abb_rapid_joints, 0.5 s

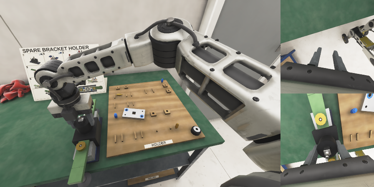R joints 102 -5 -107 77 -74 75 87, 418 91 910, 0 0 -100, -16 -99 0, 53. L joints 132 100 -115 120 -88 108 -16, 291 435 978, -1 0 -100, -62 -79 1, 36. Torso joints 375. Base. Head -20 40. Camera 120 -29 1258, 72 -26 -65, -34 -94 0
T_ROB_R: MoveAbsJ [102.2,-4.7,-107.3,77.3,-73.7,75.2,87.1], vmax, fine, tool0;
T_ROB_R: g_MoveTo 53.4;
T_ROB_L: MoveAbsJ [132.0,100.1,-115.3,119.9,-87.6,107.9,-16.3], vmax, fine, tool0;
T_ROB_L: g_MoveTo 35.9;
Set_torso [375.4];
Set_base [0.0,0.0,0.0];
Set_head [-20.0,40.2];

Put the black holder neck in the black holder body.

T_ROB_R: g_MoveTo 72.4;
